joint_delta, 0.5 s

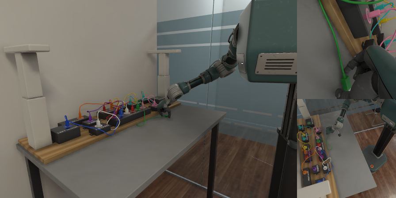R joints 16 66 -47 101 11 -67 59, 451 -442 17, -14 -42 -90, 95 -31 0, 21, tips 15 22 124, 15 72 126, 7 44 74, -10 40 66, -21 39 59. Torso joints 752. Base. Camera 209 668 402, 30 -93 -23, -95 -31 -1

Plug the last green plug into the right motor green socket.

R527450517456510403532501t500500500i500500500m500500500r500500499l501500500 B500500500
